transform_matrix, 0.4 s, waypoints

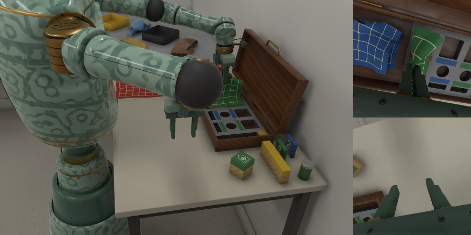R 328 -198 942, -1 0 -100, -100 9 1, 52. L 598 137 927, 9 -4 -100, -7 -100 4, 4. Base. Camera 103 -958 1537, 21 80 -56, 97 -25 1
right matrix: -0.089 -0.996 -0.005 0.328 -0.996 0.089 0.000 -0.198 0.001 0.005 -1.000 0.942; gripper: 0.052
left matrix: 0.994 -0.067 0.089 0.598 -0.063 -0.997 -0.043 0.137 0.092 0.037 -0.995 0.927; gripper: 0.004
base: 0.000 0.000 0.000

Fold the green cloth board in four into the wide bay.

right matrix: -0.089 -0.996 -0.005 0.328 -0.996 0.089 -0.001 -0.198 0.001 0.005 -1.000 0.942
left matrix: 0.994 -0.067 0.083 0.602 -0.059 -0.994 -0.091 0.186 0.089 0.086 -0.992 0.913; gripper: 0.006
